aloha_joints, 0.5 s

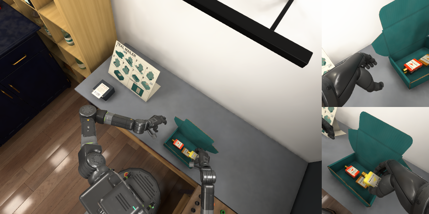R joints 40 35 -41 106 51 -67 30, 488 -90 163, -6 31 -95, 93 37 6, 42, tips 16 18 124, 21 76 125, 4 73 125, -12 70 122, -27 71 110. L joints 44 60 -62 123 27 -58 76, 459 199 154, 18 -25 -95, -98 -6 -17, 60, tips 15 -9 124, 21 -84 125, 4 -85 125, -12 -85 121, -27 -87 109. Torso joints 365. Base. Camera 125 -14 1374, 33 24 -91, 73 -68 8
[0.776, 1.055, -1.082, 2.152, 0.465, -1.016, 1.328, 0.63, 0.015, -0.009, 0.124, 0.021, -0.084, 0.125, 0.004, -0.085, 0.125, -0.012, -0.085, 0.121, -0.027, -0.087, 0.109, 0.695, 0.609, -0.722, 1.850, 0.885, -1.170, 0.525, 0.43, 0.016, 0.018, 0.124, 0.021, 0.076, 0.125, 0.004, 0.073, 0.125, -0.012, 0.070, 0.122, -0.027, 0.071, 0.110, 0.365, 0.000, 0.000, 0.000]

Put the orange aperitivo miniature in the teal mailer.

[0.778, 1.055, -1.082, 2.150, 0.467, -1.016, 1.327, 0.63, 0.015, -0.009, 0.124, 0.021, -0.084, 0.125, 0.004, -0.085, 0.125, -0.012, -0.085, 0.121, -0.027, -0.087, 0.109, 0.637, 0.475, -0.808, 1.604, 0.820, -0.968, 0.376, 0.25, 0.017, 0.035, 0.121, 0.021, 0.064, 0.123, 0.004, 0.069, 0.123, -0.012, 0.067, 0.121, -0.027, 0.070, 0.110, 0.365, 0.000, 0.000, 0.000]
